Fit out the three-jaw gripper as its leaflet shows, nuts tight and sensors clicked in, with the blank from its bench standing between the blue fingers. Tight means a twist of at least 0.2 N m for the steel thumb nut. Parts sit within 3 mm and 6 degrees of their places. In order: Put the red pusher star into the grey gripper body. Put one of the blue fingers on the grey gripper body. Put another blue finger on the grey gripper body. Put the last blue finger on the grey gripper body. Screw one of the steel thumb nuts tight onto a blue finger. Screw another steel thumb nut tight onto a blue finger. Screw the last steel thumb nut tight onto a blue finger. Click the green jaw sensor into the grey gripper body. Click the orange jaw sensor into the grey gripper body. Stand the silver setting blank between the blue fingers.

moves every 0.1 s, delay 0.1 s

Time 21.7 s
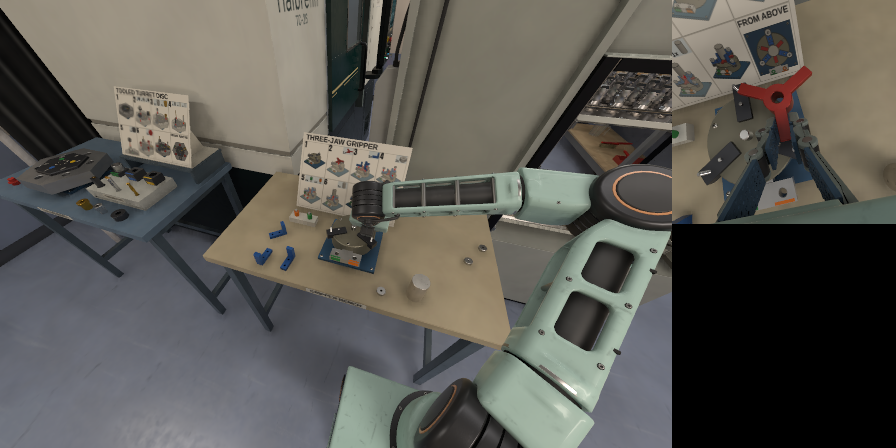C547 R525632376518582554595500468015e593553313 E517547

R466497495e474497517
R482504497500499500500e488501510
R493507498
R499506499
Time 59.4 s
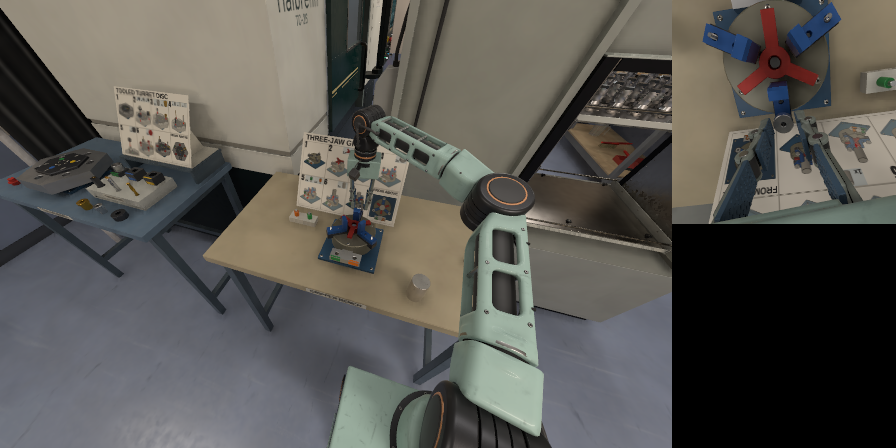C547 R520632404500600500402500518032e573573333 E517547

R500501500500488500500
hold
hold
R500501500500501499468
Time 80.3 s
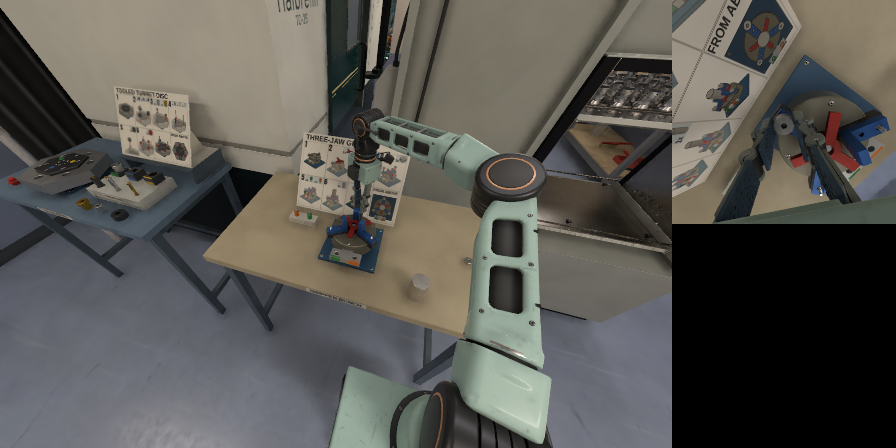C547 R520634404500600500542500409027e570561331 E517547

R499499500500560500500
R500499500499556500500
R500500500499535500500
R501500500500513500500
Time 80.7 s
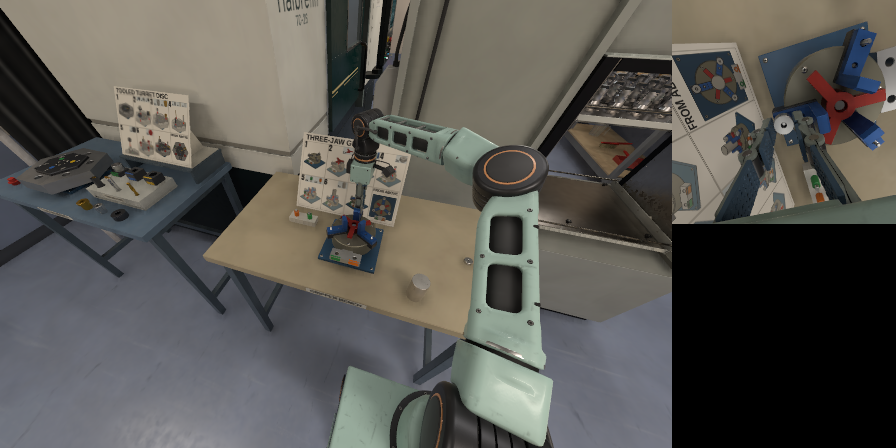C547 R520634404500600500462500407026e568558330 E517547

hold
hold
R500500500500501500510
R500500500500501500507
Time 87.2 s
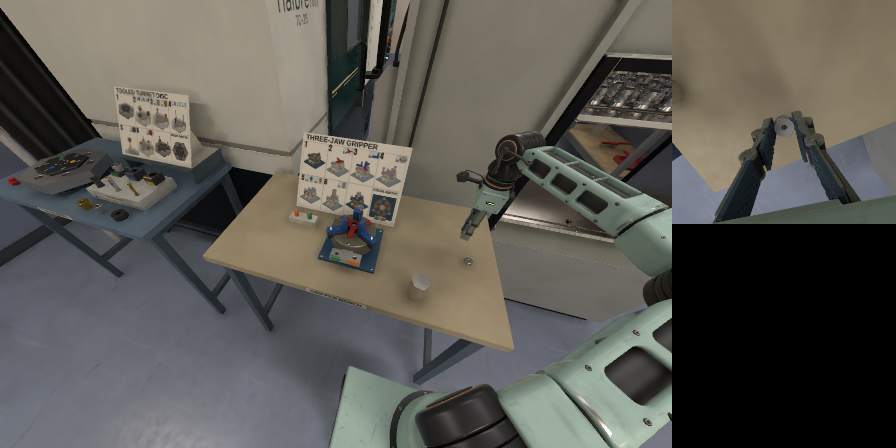C547 R600633373501600501540499592025e620569287 E517547

R440477490499460501500e493492510
R441478490499460501500e491493514
R440477490499460501500e488493518
R440477489499461501500e486493520
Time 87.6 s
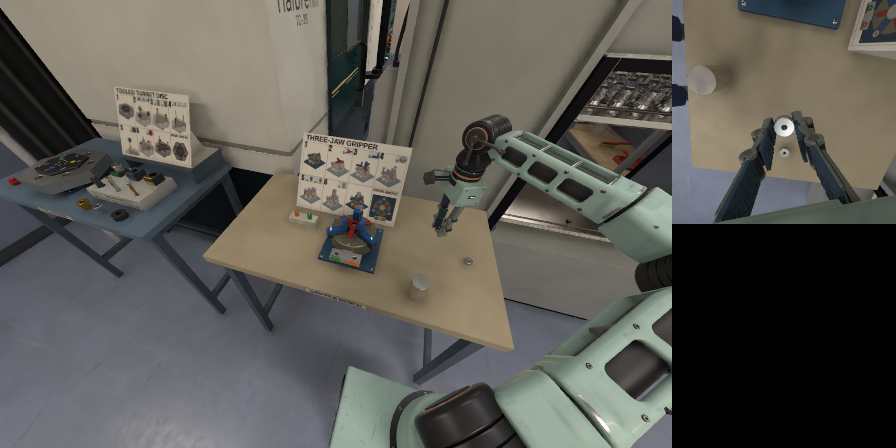C547 R574624369501600501480499598025e616565291 E517547

R441478491499460501500e482489522
R442480493499460501500e477481522
R440484499499458501500
R440489507500456501500
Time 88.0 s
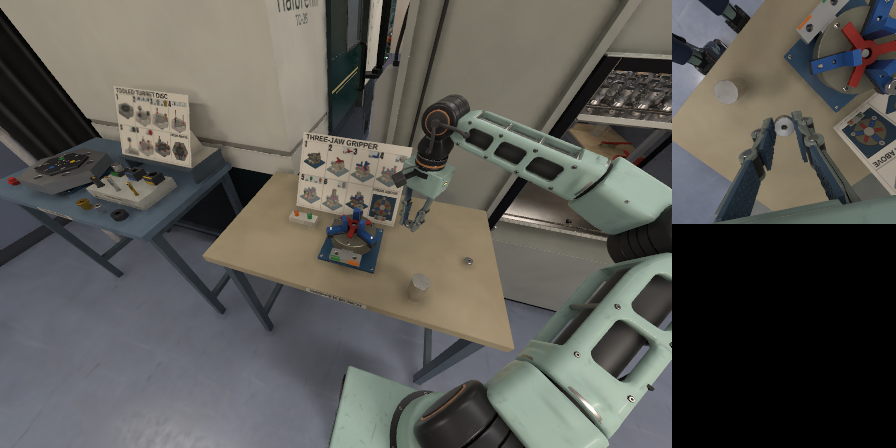C547 R547614365501600500427500568025e608559300 E517547

R440495514500455501500e463495538
R440498518500454500500e457494537
R439499521501452500500e454503538
R440500522501452501500e452511537
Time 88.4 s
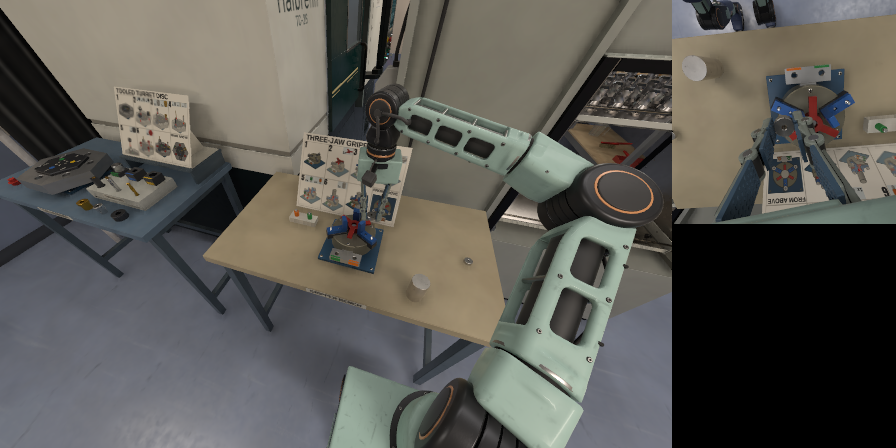C547 R521612371501600499400501505025e592557316 E517547

R444503520500456501500e454513532
R453508517501462500500
R467515512501473501500
R481523507501485501500
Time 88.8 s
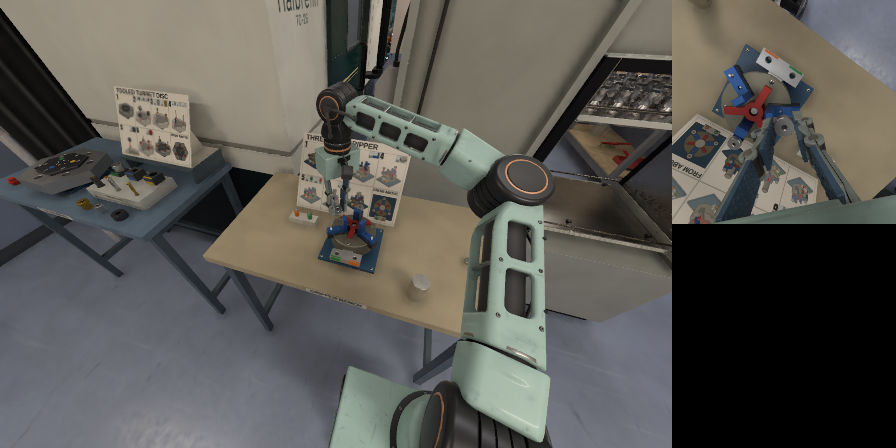C547 R498614379501600499416500445025e571562331 E517547

R494529503501494501500
R499529501
R501525500
R500517500
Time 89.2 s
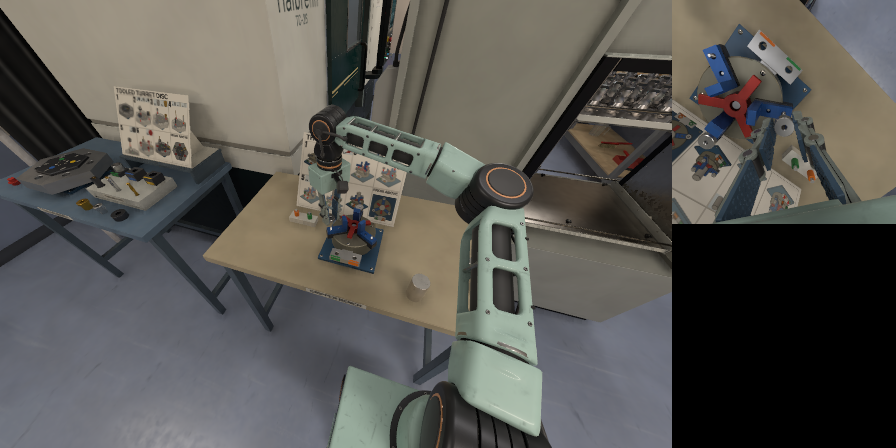C547 R495626380500600500422500438025e568568334 E517547

R500510500
R501504500
hold
hold
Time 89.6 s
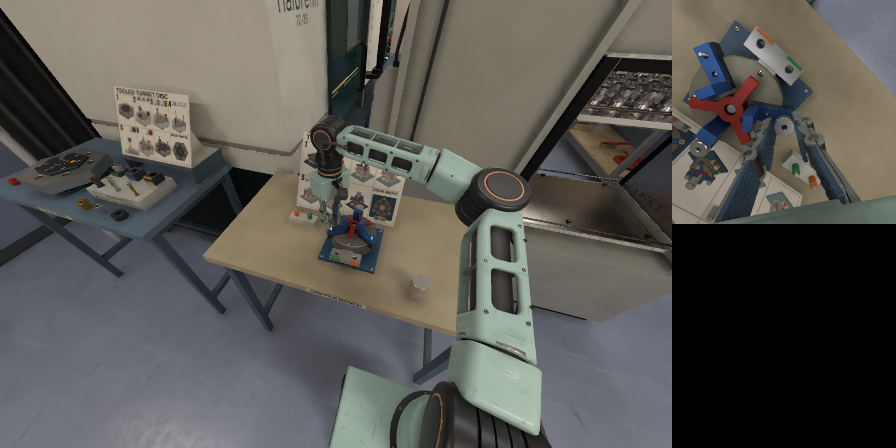C547 R495630380500600500422500438025e569570334 E517547

hold
R500501500
R500503501e500505501
R500506501
R501509500
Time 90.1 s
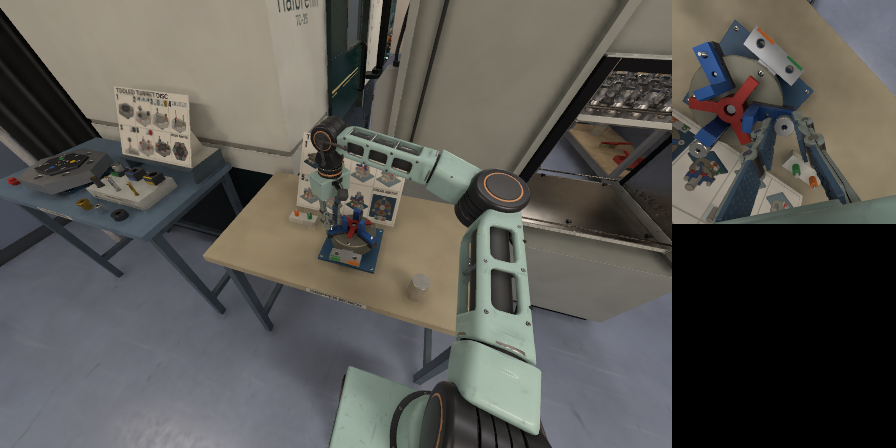C547 R495631380500600500422500438025e569571334 E517547

R501508500
R500506500500504500500
R500503500500525499500
R500501500500547499500e499494499
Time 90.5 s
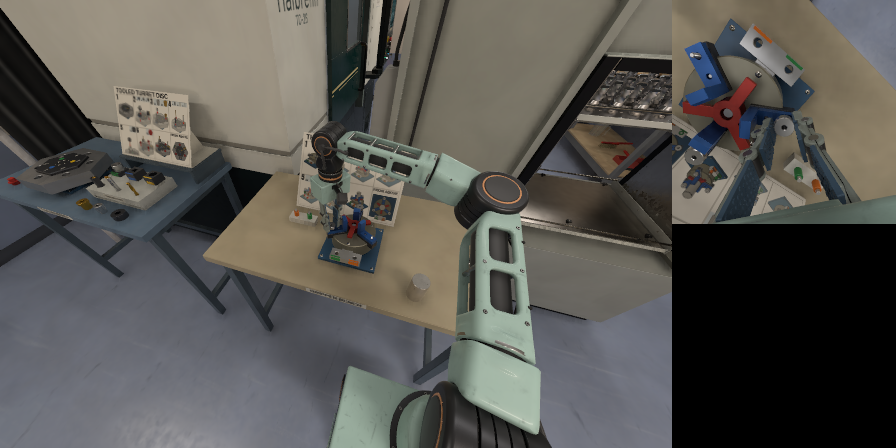C547 R495634380499600500420500440025e570572334 E517547

R500501500500557500500
R500501499500559500500
R500502499500559500500e499490497
R500502500500559500500
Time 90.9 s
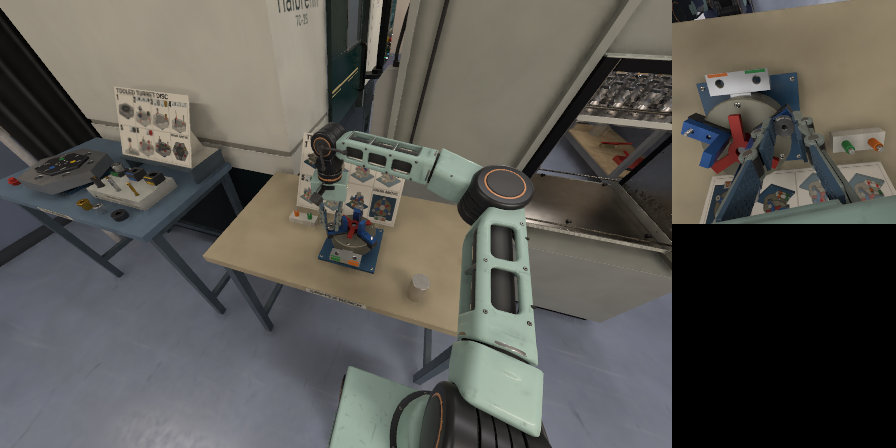C547 R495634380500600500404500526025e570568334 E517547

R500502500500558500500e498491498
R500502500500558499500
R500502499500559499500
R501502499500559500500e497489497
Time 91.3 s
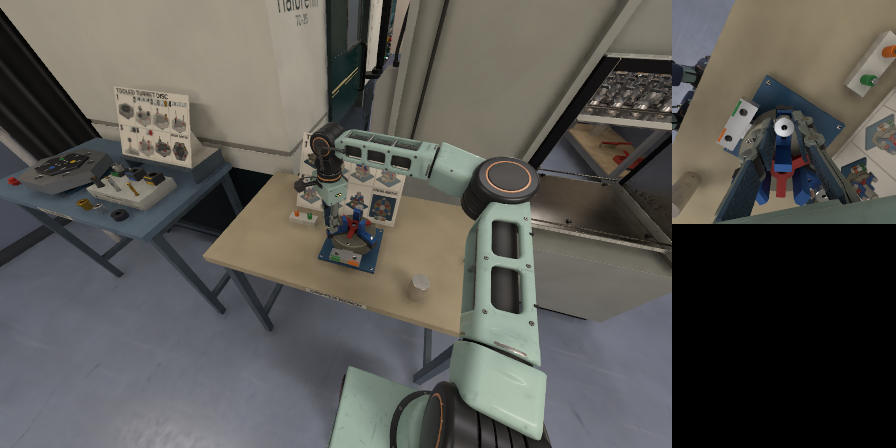C547 R494634380500600500460500591025e568564332 E517547

R501502499500559500500
R501502499500558500500
R501502499499559499500e495488496
R501502499499560499500
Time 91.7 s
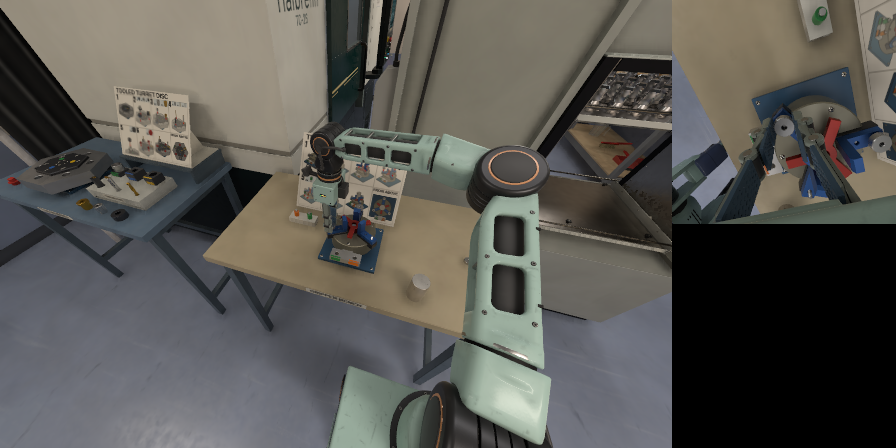C547 R494634381500600501546500589025e567558330 E517547

R501502499500559500500
R501502499500559500500
R501502499499559499500e493488496
R501502499499558499500
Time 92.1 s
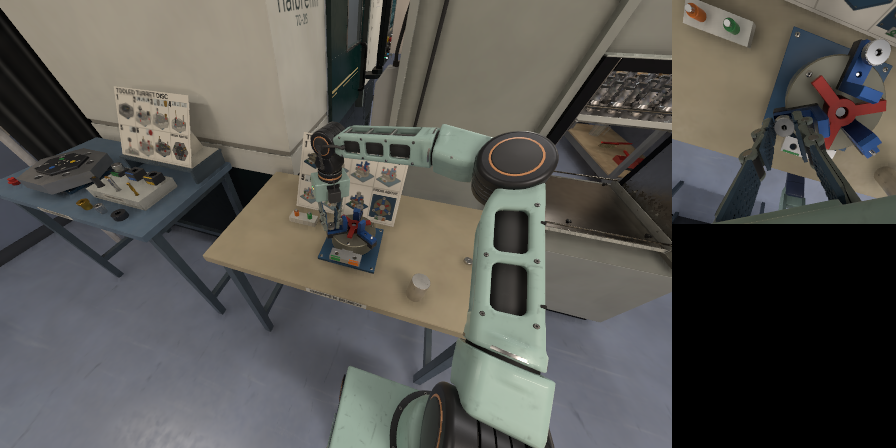C547 R495634381500600501598500518025e564551328 E517547

R501502498499558500500
R501502498500559499500
R501502498500559499500
R501502498499559500500e490487494
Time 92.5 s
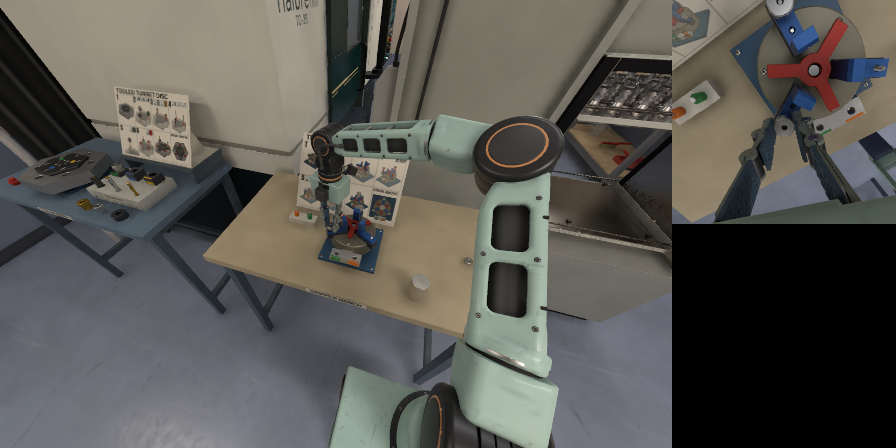C547 R495634381500600501576501435025e561545325 E517547

R501502498499559500500
R500502498499554499500
R500502498499533499500
R500502498500511499500
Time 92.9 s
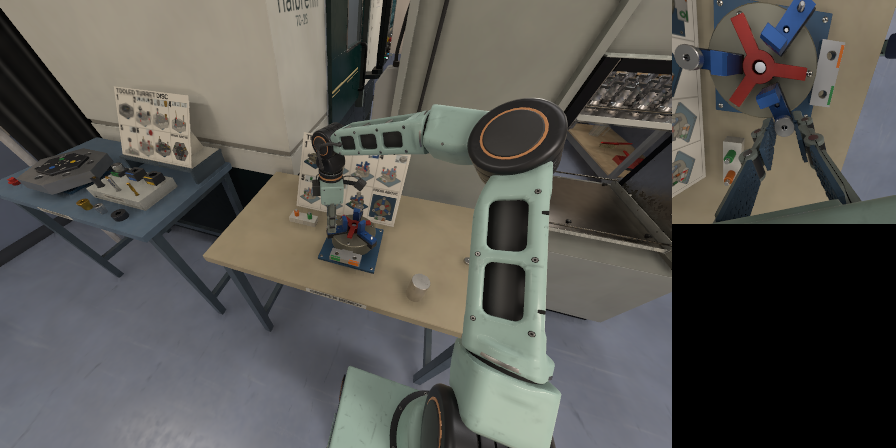C547 R495634381499600500504500400025e556539322 E517547

hold
R500502499499500500500
hold
hold
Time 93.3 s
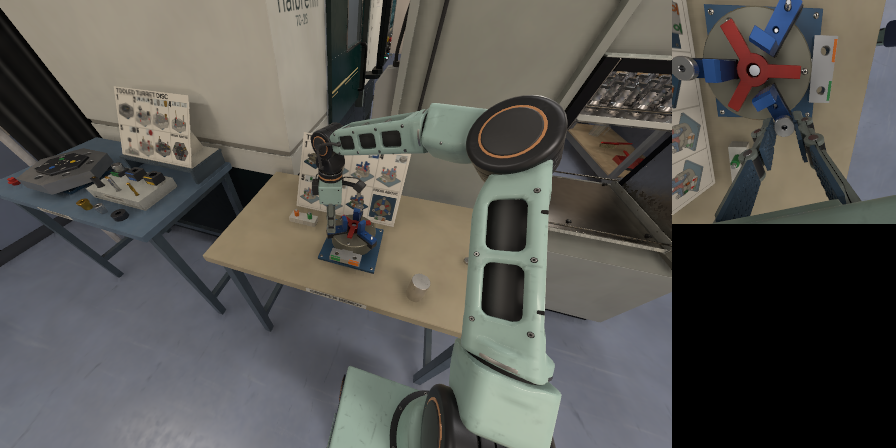C547 R495634381500600500499500400025e555538322 E517547

R499499499500499500510
R498495499500495499506
R498492499500475499500e505506504
R499494500499453500500
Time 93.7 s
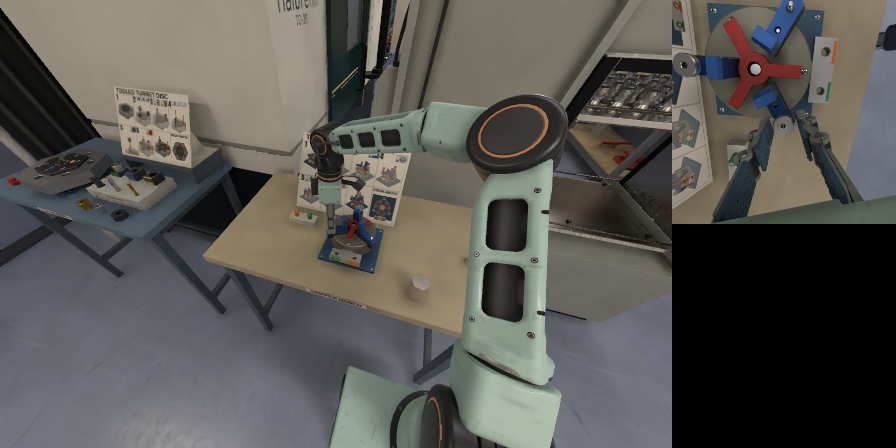C547 R495633380500600500502500400034e555537321 E517547

R501498501499443500500
R500499501500441501500
R500499500500441500500
R500500500500441500500
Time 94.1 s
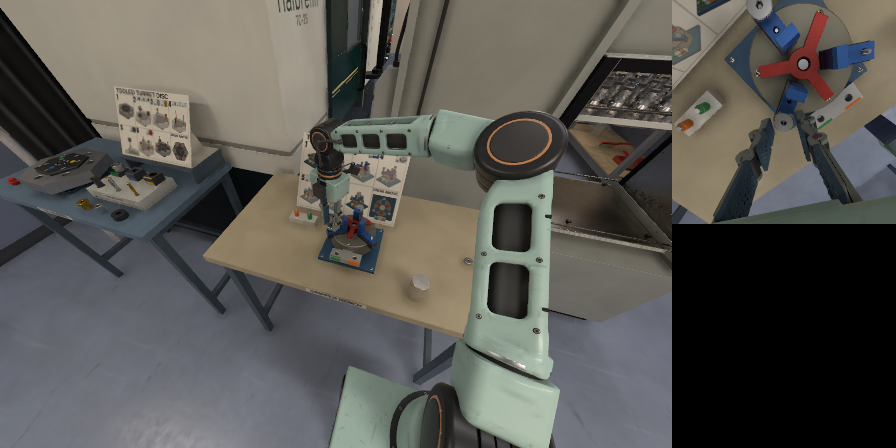C547 R495632380500600500580500440031e560543324 E517547

R500501500500441500500e510518508
R500500500500441500500
R500500500500441500500
R500500500500441500500
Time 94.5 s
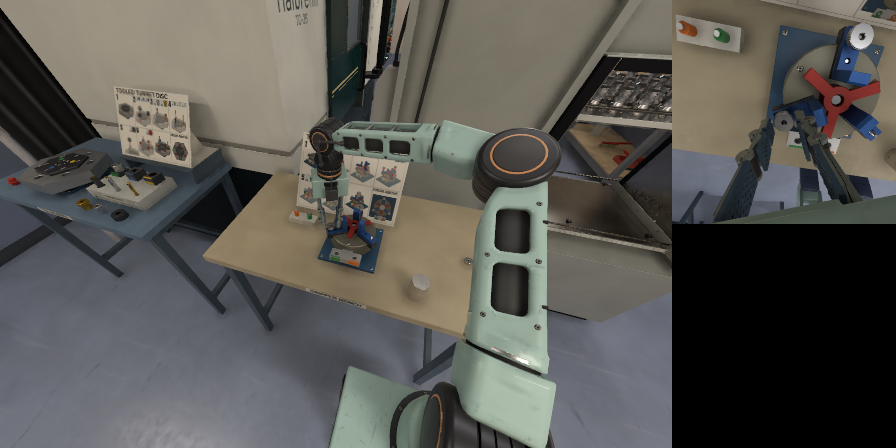C547 R494631380500600500597500526031e564550327 E517547

R501501500500442500500e507516506
R500500500500441500500
R500500500499441500500
R500500500499441500500e504516506
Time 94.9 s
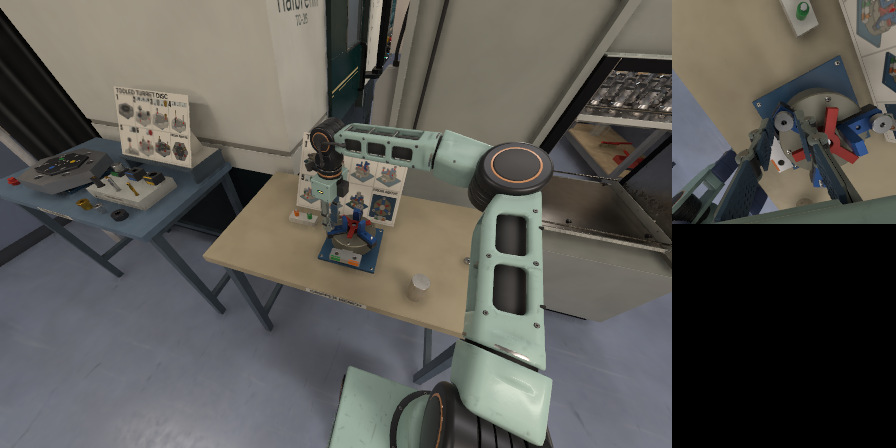C547 R495631380500600501551500586031e567556330 E517547

R499501500500442500500
R500501500500442500500
R500500500500442500500e502513504
R500500500500442500500
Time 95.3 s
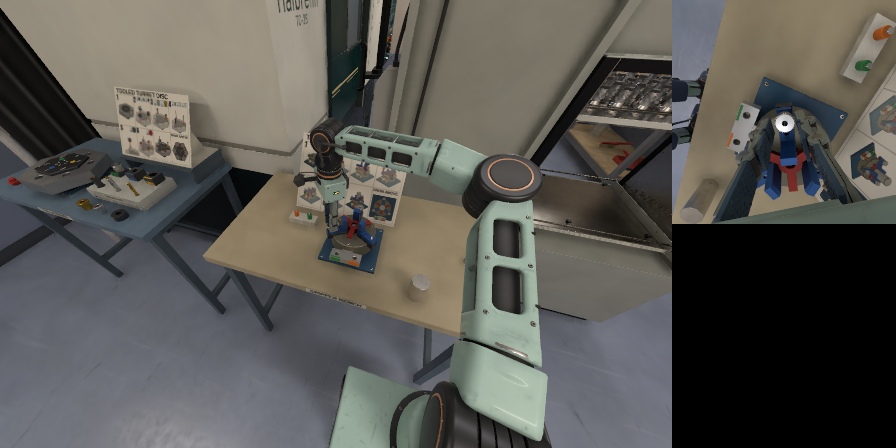C547 R495632380500600500454500589031e568562332 E517547

R500500500500441500500
R500500500500441500500e501512504
R500501500500440500500
R500503500500441500500
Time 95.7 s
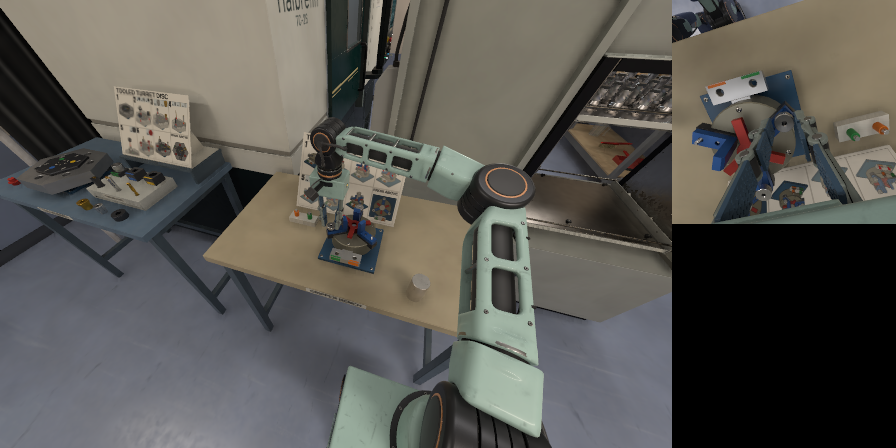C547 R495632380500600500402500519031e569568333 E517547

R500504500500442499500e500512503
R500505500500445499500e500513503
R500503500500466500500
R500501499500489500500
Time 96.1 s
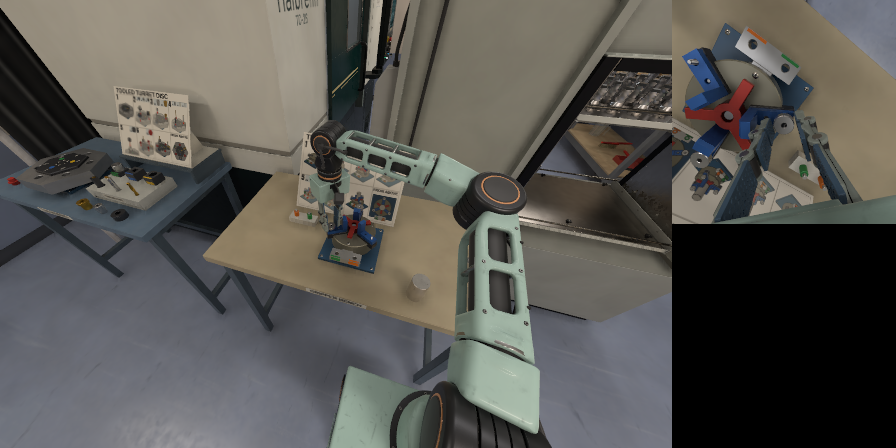C547 R495633380500600500419500441031e570573334 E517547

R500500500
hold
R500500500499500500468
R500501500
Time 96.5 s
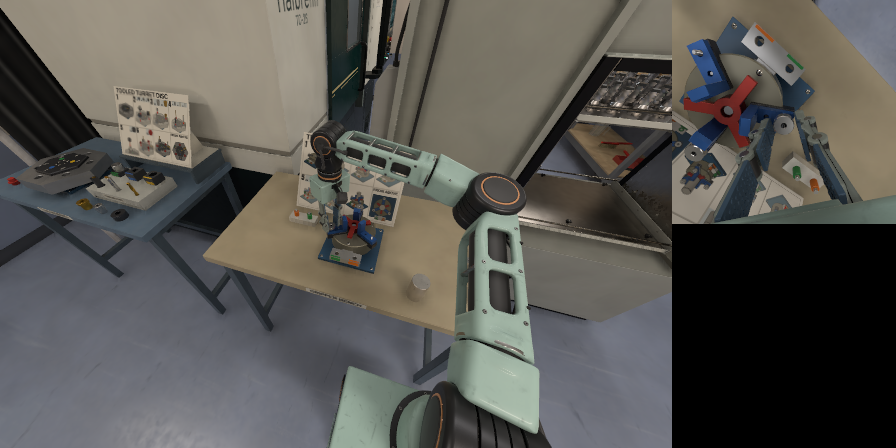C547 R495633380500600500421500438031e570573335 E517547

R500502500500504500500
R500501500501525500500
R500500500500547500500e500492498
R500500500500556500500
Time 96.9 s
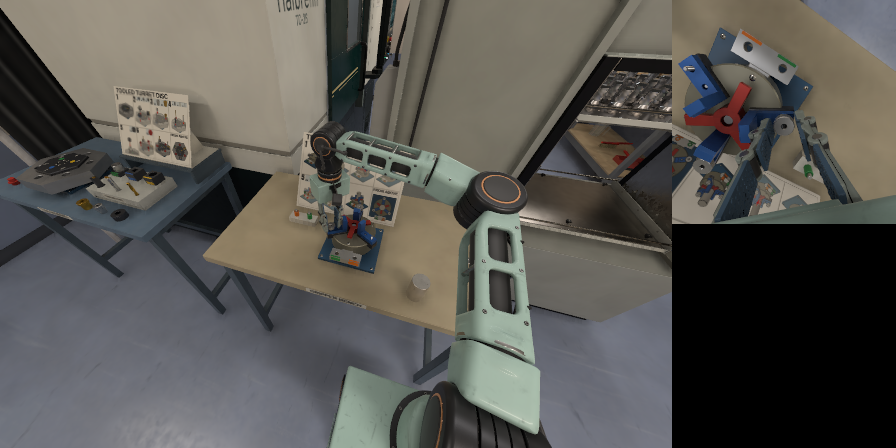C547 R495634380500600500408500460030e570572334 E517547

R500501500500559500500e500493498
R500501500500560500500
R500501500500559500500
R500501500500559500500e500491497
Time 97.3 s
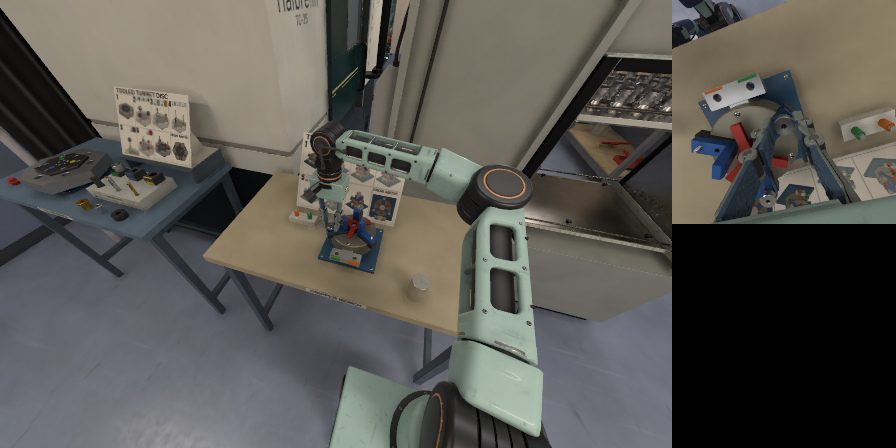C547 R495634380500600500411500546026e569568334 E517547

R501501500500560500500
R501501500500560500500
R501501500500558499500e497489497
R501501500500559499500
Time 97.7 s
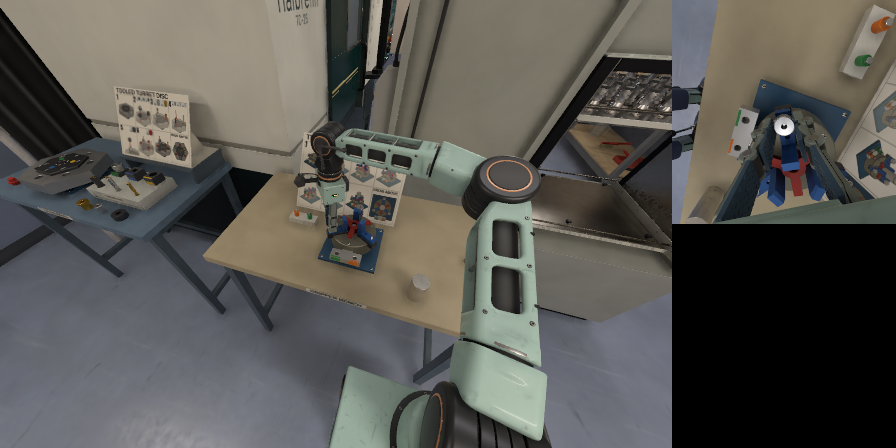C547 R495634381500600500481500598025e568563332 E517547

R501501499500559500500
R501501499500559500500e497487496
R501501499500559499500
R501501499500558499500
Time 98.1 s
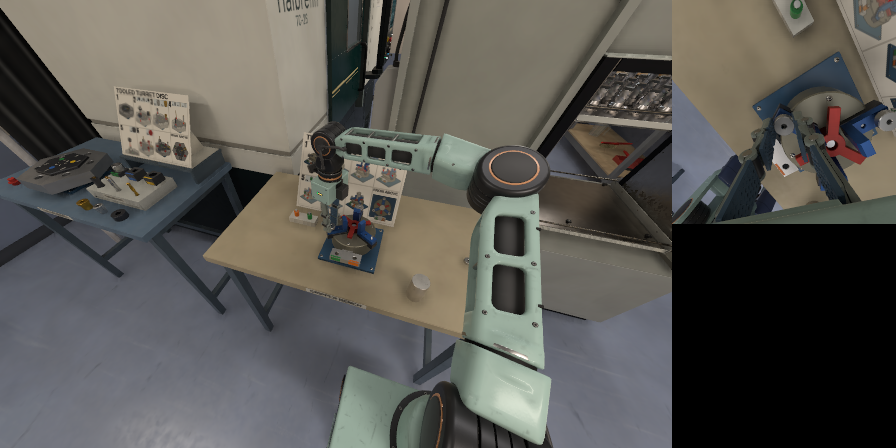C547 R495634381499600500566500576025e567558330 E517547

R500501499500559499500e494487495
R500501499499558499500
R500501499499558499500
R500501498500559499500
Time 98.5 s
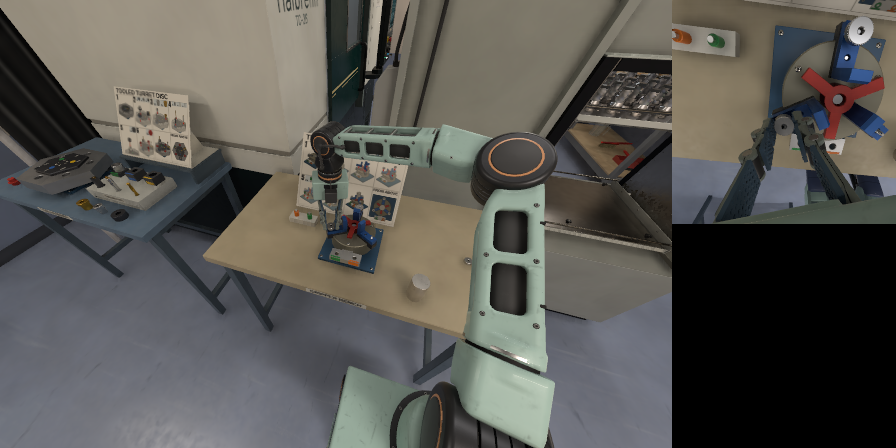C547 R495634381500600500600500496025e564552328 E517547

R500501498500558499500e492486494
R499501499500559499500
R499501499500559500500
R499501499500559500500
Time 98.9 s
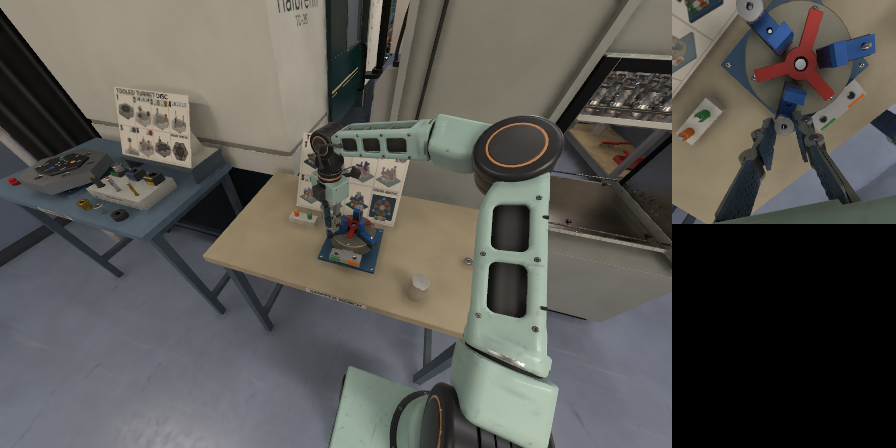C547 R495634381500600501559500420025e560545325 E517547

R499501499499555500500
R499501499499533500500
R499501499500511500500
hold
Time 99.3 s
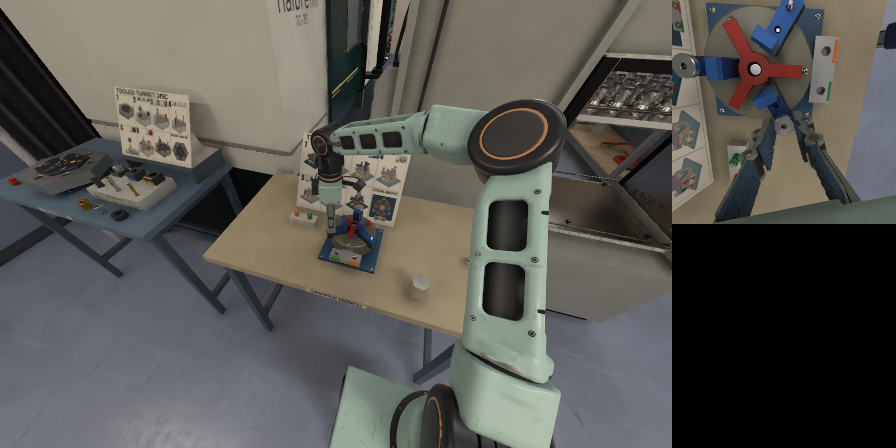C547 R495634381500600500501500400025e556539322 E517547

hold
R499499499500500500510e501503502
R500497499500495500506
R500494500500474500500
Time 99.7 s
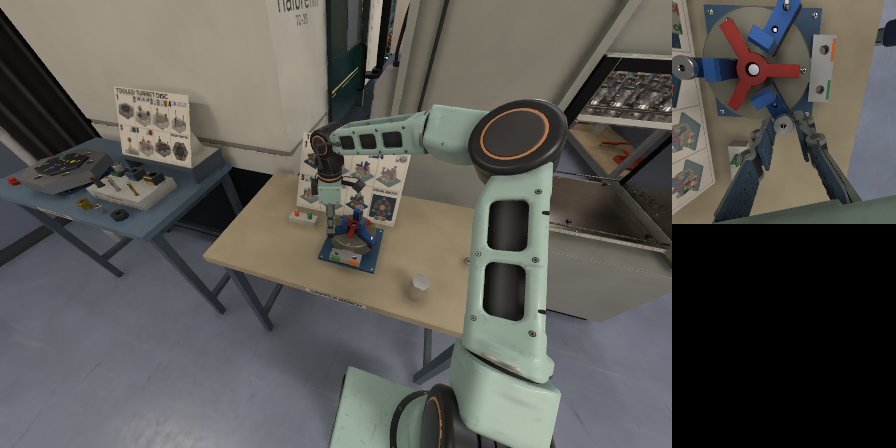C547 R495634380500600500499500400028e556539322 E517547

R500494500500452500500
R500497501500443500500
R501499501500441500500e511517509
R500500500500441500500
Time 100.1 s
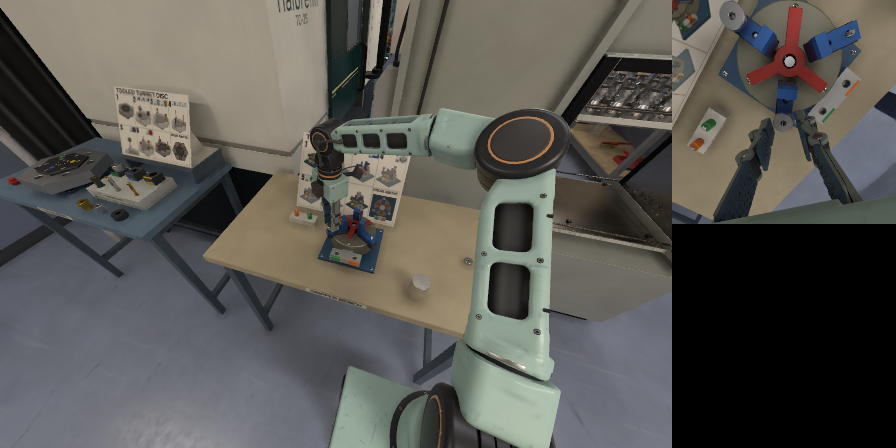C547 R495632380500600500564500423032e560542324 E517547

R500500500500441500500
R500500500500442500500
R500501500500442500500e508518508
R500501500500442500500
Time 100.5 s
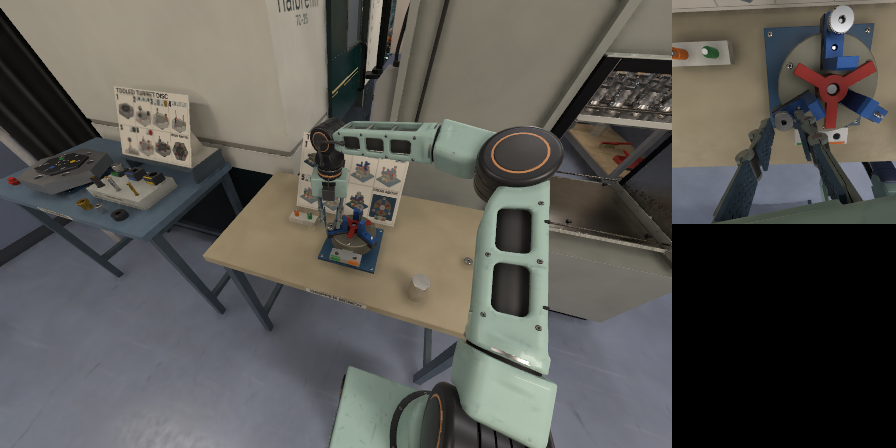C547 R495632380500600500600500503032e564549327 E517547

R500500500500441500500
R500500500500441500500
R500500500500442500500e504515506
R500500500500442500500
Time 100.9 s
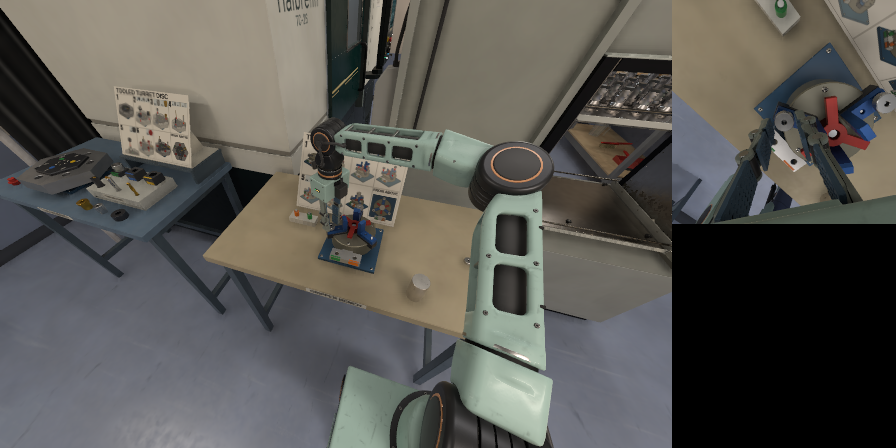C547 R495632380500600500560500580032e567556330 E517547

R500501500500441500500
R500500500500441500500e503515505
R500500500500441500500
R500501500500442500500
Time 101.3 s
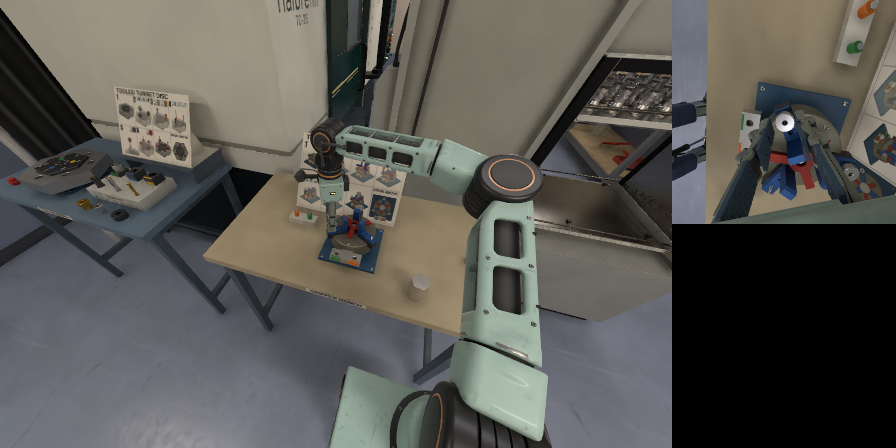C547 R495632380500600500475500597032e568562332 E517547

R500500500500441500500
R500500500500441500500e501513504
R500500500500442500500
R500502500500441500500
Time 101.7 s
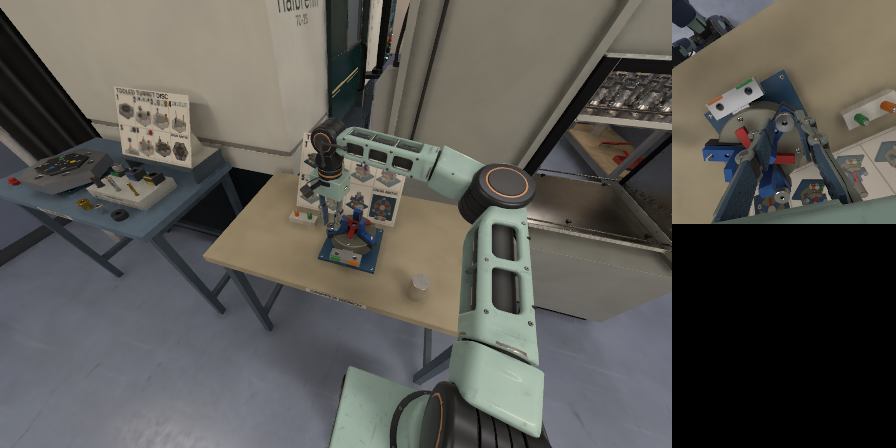C547 R495632380500600500409500541032e569567333 E517547

R500503500500441499500e500512503
R500504500500441499500
R499504500500446500500
R500503500500467500500
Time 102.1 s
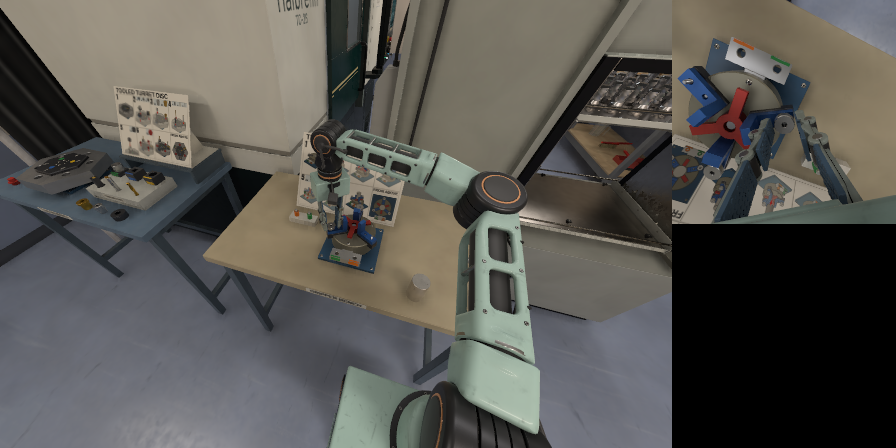C547 R495633380500600500407500464032e569572334 E517547

R500501500500488500500
R500500500
hold
R500500500500501500468
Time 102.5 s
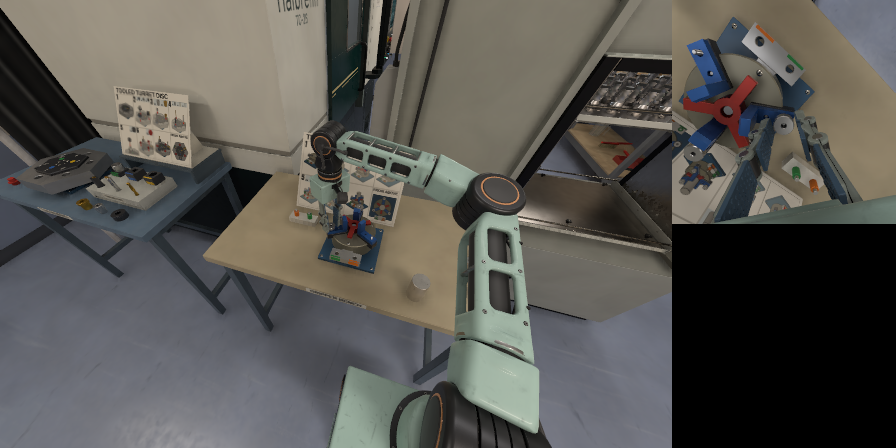C547 R495633380500600500422500438032e570573335 E517547

R500501500
R500502500500504500500
R500502500500525500500e501502500
R500502500500547500500
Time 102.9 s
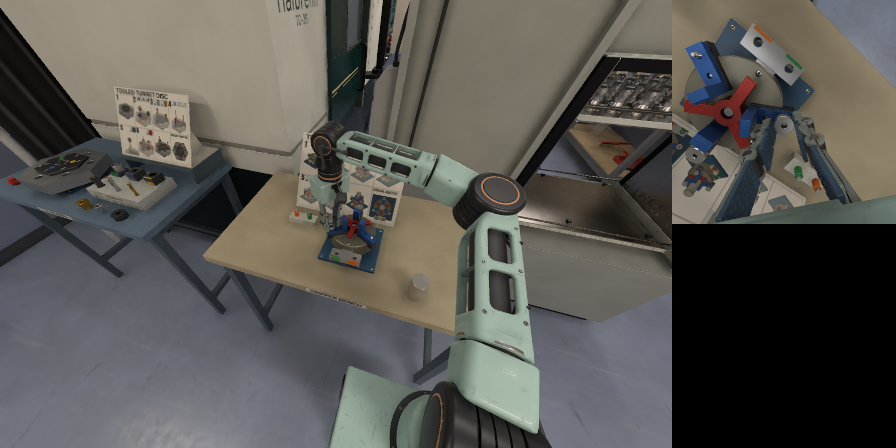C547 R495634380500600500420500440026e570573335 E517547

R500502500500557500500
R500502500500559500500e498492499
R500502500500559500500
R500502500500559500500
